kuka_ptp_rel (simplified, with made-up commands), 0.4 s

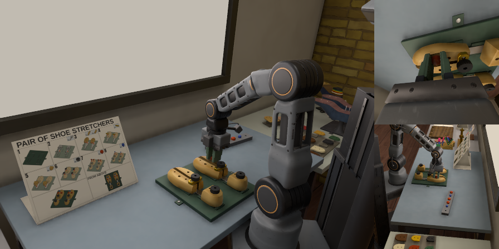R joints 57 -1 128 0 53 79, 238 -268 67, 0 0 -100, -70 72 0, 18. Torso joints 328. Base. Camera 306 690 600, 3 -92 -40, -100 -6 5

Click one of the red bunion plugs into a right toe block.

PTP_REL {A1 -0.12, A2 1.44, A3 1.03, A4 -0.01, A5 -2.41, A6 0.13}
GRIP(10.0)
